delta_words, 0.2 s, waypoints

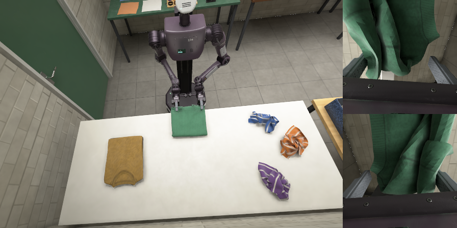R -58 1252 652, 3 18 -98, 0 -98 -18, 110. L 151 1247 657, 2 18 -98, -1 98 18, 110. Base. Camera 2014, -8 89 45, 100 9 0

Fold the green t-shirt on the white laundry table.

R down 1 near 6 tipnear 6 L down 2 near 5 tipnear 6 B500500500
